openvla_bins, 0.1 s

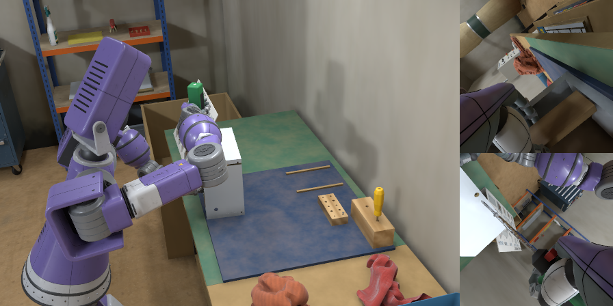R -78 -160 1817, 61 -39 69, -75 -1 66, 0, tips 16 45 120, 21 53 121, 4 47 122, -12 45 115. L -100 115 1924, 99 -13 8, -14 -55 82, 33, tips 14 -21 124, 18 -69 125, 3 -69 125, -13 -68 122. Base. Camera 1999, -6 -87 -49

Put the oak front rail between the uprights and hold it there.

128 130 129 128 128 128 0 128 128 128 128 128 128 128 128 128 128 128 128 128 129 128 128 128 128 49 128 128 128 128 128 128 128 128 128 128 128 128 128 128 128
